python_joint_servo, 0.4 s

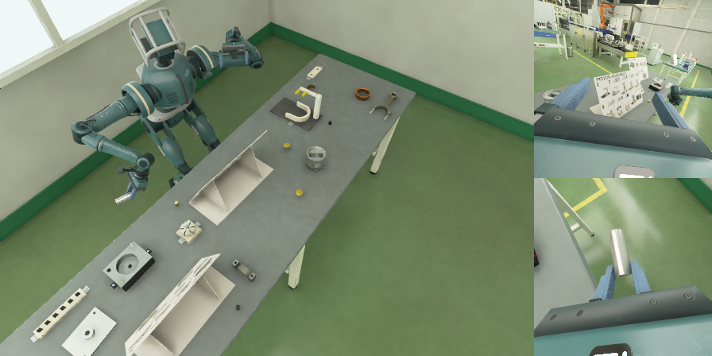R joints -39 106 25 111 -112 99 134, 354 -534 65, -15 -61 -78, -97 23 0, 28. L joints 57 60 4 138 -92 68 27, 362 183 415, 73 -68 -7, -68 -73 -2, 110. Torso joints 278. Base. Camera 1441 -734 1409, -41 42 -81, 73 68 -1
right.servo_j([-0.673, 1.845, 0.445, 1.932, -1.946, 1.734, 2.334])
right.gripper.move(0.028)
left.servo_j([0.995, 1.042, 0.066, 2.405, -1.602, 1.181, 0.466])
left.gripper.move(0.110)
torso.move(0.278)
base.move(0.000, 0.000, 0.000)

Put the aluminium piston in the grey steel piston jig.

right.servo_j([-0.673, 1.848, 0.445, 1.933, -1.947, 1.737, 2.336])
right.gripper.move(0.019)
left.servo_j([0.994, 1.043, 0.069, 2.407, -1.602, 1.181, 0.468])
base.move(0.032, 0.043, -0.173)
